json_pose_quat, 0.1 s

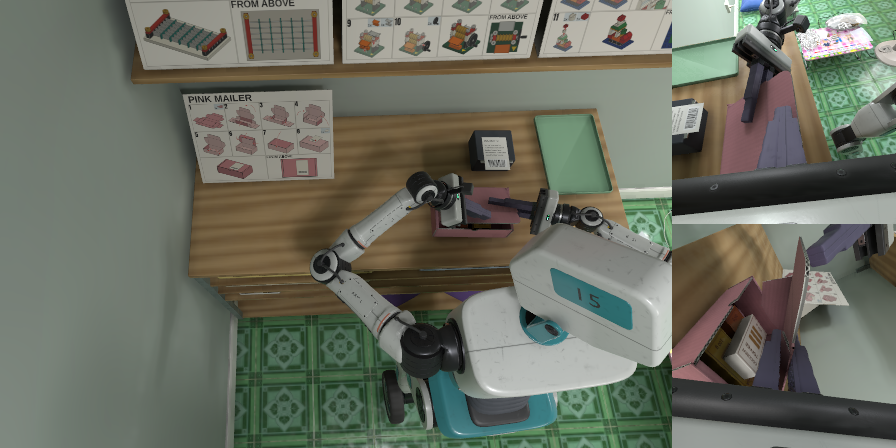R 450 -85 914, 38 91 -18, 57 -7 82, 9. L 392 -26 993, -11 -76 -64, -99 14 1, 0. Base. Camera -40 438 2203, 35 -5 -93, -13 -99 0
{"right": {"position": [0.450, -0.085, 0.914], "rotation": [0.060, -0.362, -0.678, -0.637], "gripper": 0.009}, "left": {"position": [0.392, -0.026, 0.993], "rotation": [0.321, 0.596, -0.682, 0.277], "gripper": 0.000}, "base": [0.000, 0.000, 0.000]}

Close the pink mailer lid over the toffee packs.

{"right": {"position": [0.449, -0.084, 0.913], "rotation": [0.064, -0.362, -0.678, -0.636], "gripper": 0.000}, "left": {"position": [0.379, -0.032, 0.973]}}
